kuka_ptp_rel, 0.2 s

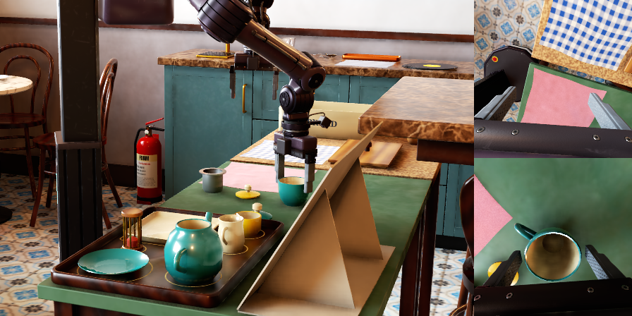R joints 33 60 -66 91 -61 -25 87, 386 -326 54, 0 0 -100, 37 -93 0, 97. L joints 92 30 -115 109 -67 -6 56, 402 105 203, 0 0 -100, 93 -37 0, 110. Torso joints 899. Base. Camera -216 -2091 557, 24 94 -23, 97 -25 1

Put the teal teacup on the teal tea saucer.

R: PTP_REL {A1 -0.37, A2 -0.73, A3 -0.31, A4 -1.25, A5 0.99, A6 -0.08, A7 -0.88}
L: PTP_REL {A1 -0.01, A2 0.00, A3 -0.01, A4 -0.06, A5 0.02, A6 0.02, A7 -0.05}
